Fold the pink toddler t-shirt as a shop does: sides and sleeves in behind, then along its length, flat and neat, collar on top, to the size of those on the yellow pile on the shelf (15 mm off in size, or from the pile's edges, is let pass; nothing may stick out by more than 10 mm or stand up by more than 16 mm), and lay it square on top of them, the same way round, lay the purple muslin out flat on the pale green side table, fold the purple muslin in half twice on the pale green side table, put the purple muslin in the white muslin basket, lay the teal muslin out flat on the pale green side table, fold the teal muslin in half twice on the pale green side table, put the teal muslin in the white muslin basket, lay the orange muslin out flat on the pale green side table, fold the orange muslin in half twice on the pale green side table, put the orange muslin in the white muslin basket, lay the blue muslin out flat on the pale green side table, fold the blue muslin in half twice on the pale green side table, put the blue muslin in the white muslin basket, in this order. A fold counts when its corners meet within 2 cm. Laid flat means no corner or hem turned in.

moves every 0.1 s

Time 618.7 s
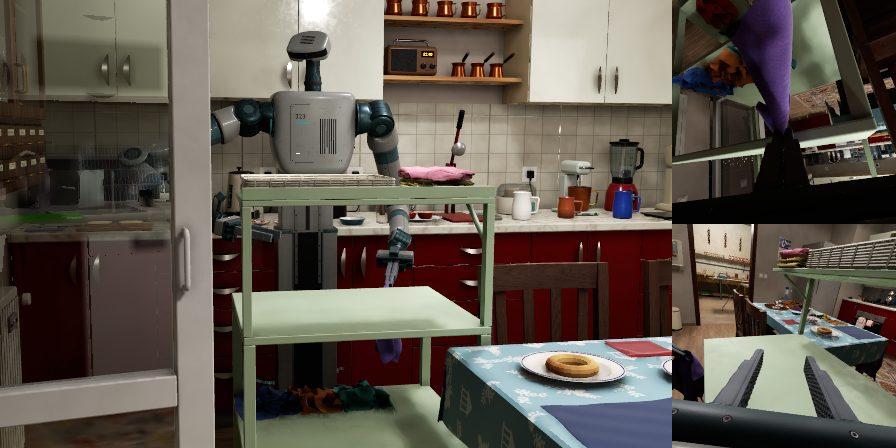C507 R455578817594517469469500405060e333526883 L545628878480547414597500477003e562570999

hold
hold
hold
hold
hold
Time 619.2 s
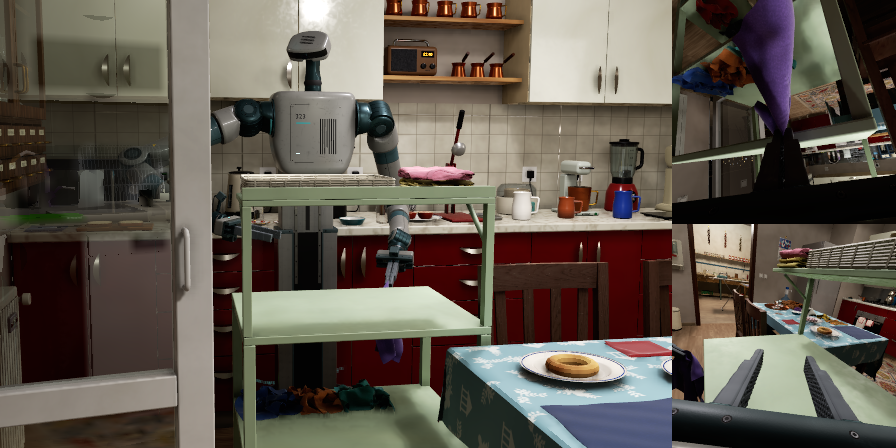C507 R455578817594517469469500405060e333526883 L545628878480547414597500477003e562570999

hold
L499487499500504500500
L497474498500507500500
L496463496500510500500
L495460497500510500500
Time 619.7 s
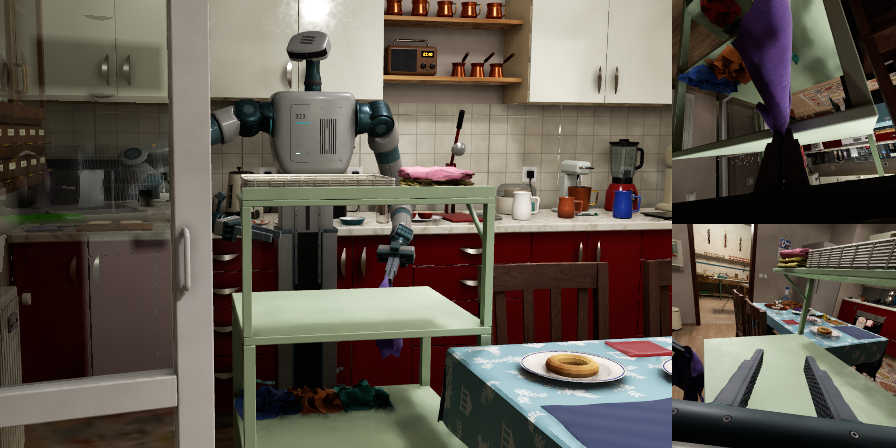C507 R455578817594517469469500405060e333526883 L544622877475547415596500471003e566569999

L494459496500511500500
L494459497499511500500e537492491
L494459496499511501500e540491488
L495459496500511501500e540491486
L495458496500511501500e539491484
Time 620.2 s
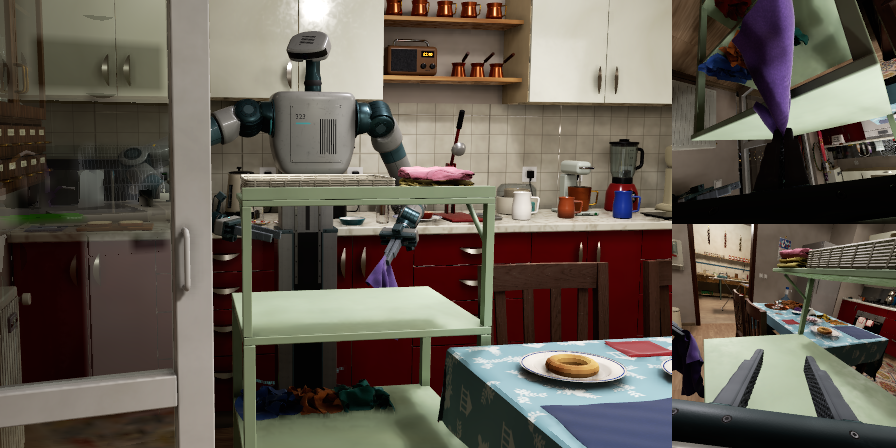C507 R455578817594517469469500405060e333526883 L542606875463547420591500458003e580566999

L494459496500511500500e536492482
L493460492499510500500e522501480
L492462488499508501500e513508477
L491462485498507501500
L490463484499507501500
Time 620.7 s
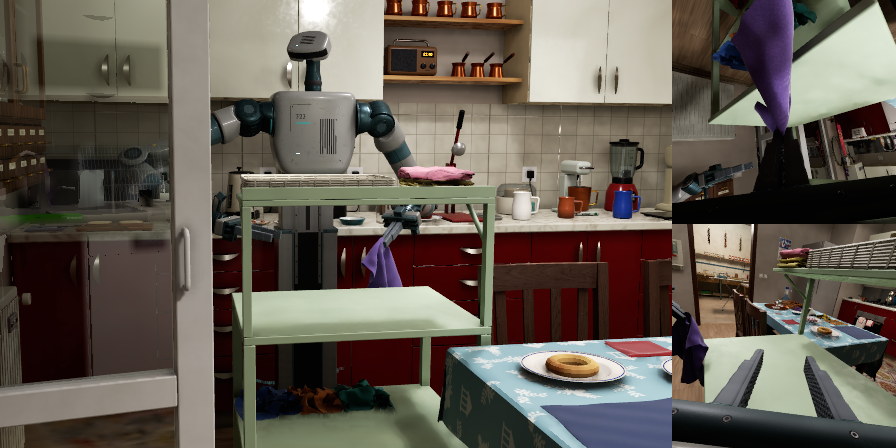C507 R455578817594517469469500405060e333526883 L539590871453546425585500447003e589567999

L491463484498507501500
L491463483498507501500
L491463484498507501500
L491463484498507501500
L491463484499507502500
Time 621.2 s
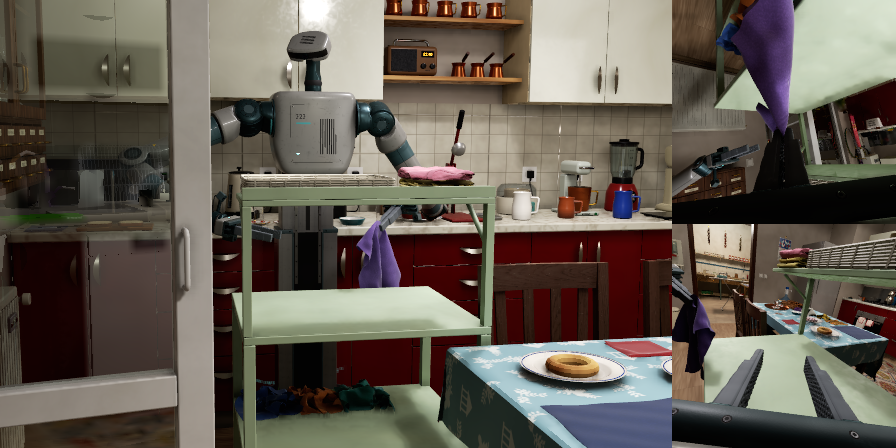C507 R455578817594517469469500405060e333526883 L535575864445544429579500439003e596570990

L491464483499508502500
L491464482499508502500
L491465481498507501500
L488467478498505501500e504509448
L484470474e483522444
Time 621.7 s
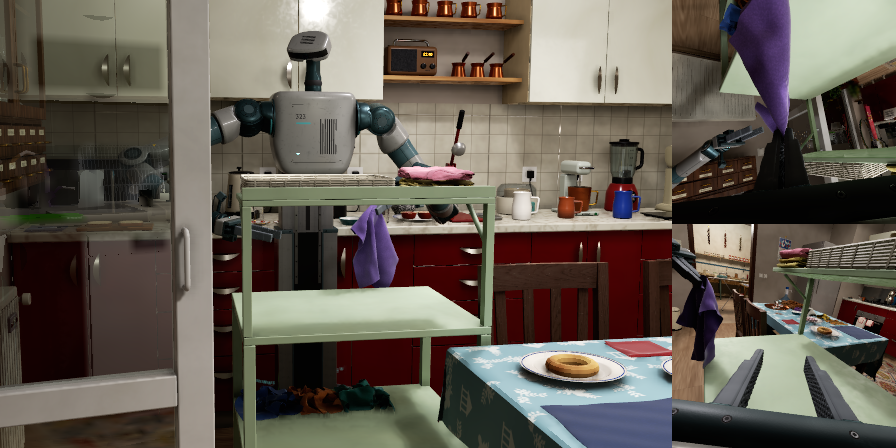C507 R456578817594517469469500405060e333526884 L532561856438542434573500432003e603571971

L481473471499501501500e463532439
L480474468499500501500e449535436
L480475467499500501500e443532435
L481475467e442526434
L481475467498500501500e447518436
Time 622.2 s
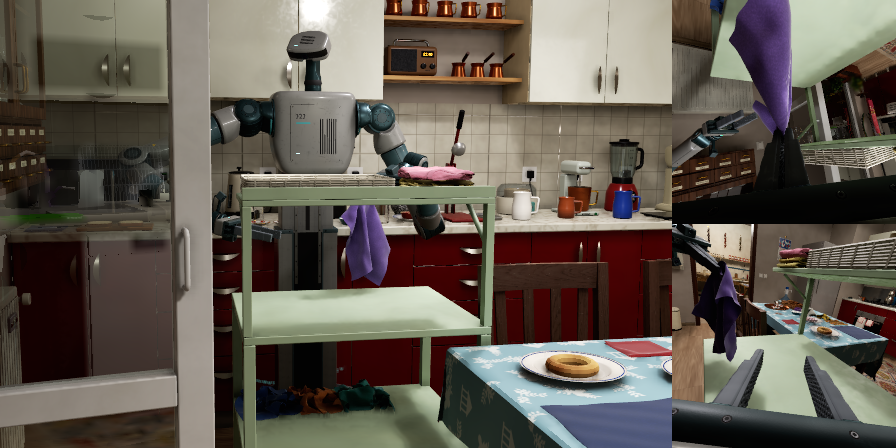C507 R455578817594517469469500405060e333526884 L524551843437540434572500431003e585583946

L481476468e447512437
L481476467e444508439
L481475468499500501500e449502442
L481475467499499501500e455496445
L483477469499499501500e457494451
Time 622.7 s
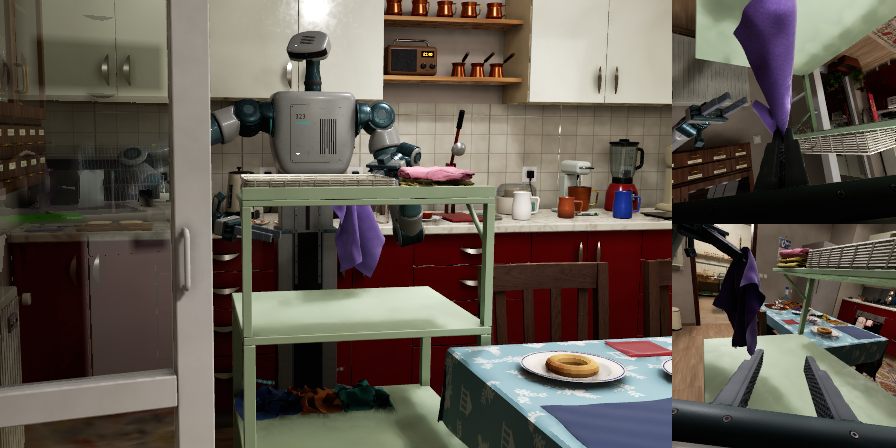C507 R455578817594517469469500405060e333526884 L516542829436538433572500431003e564586922

L488483478e466495465
L494490489e478497480
hold
hold
hold
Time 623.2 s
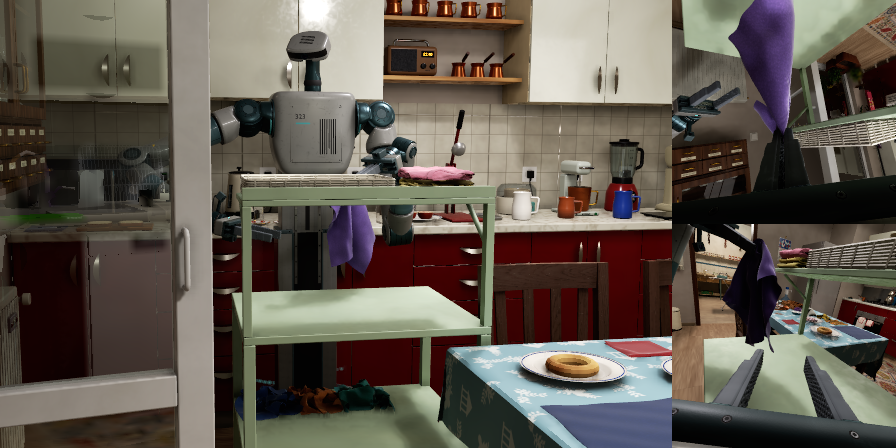C507 R455578817594517469469500405060e333526884 L513538824437538432573500432003e555585913

hold
hold
hold
hold
hold
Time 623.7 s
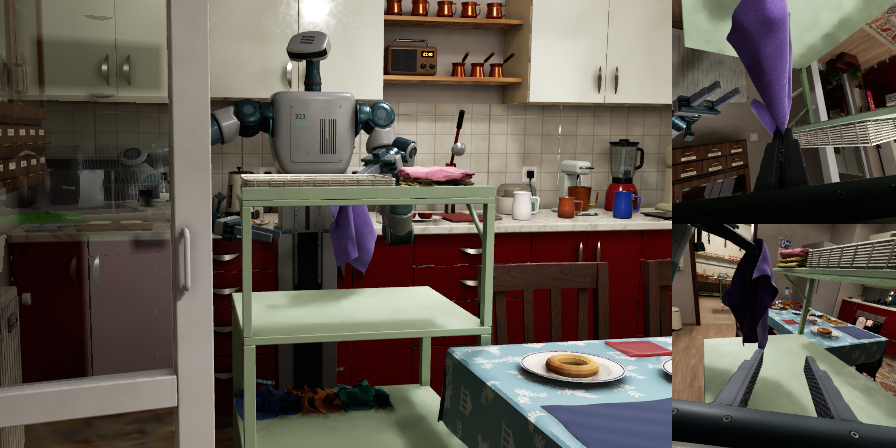C507 R455578817594517469469500405060e333526884 L513538823437538432573500432003e555585913

hold
hold
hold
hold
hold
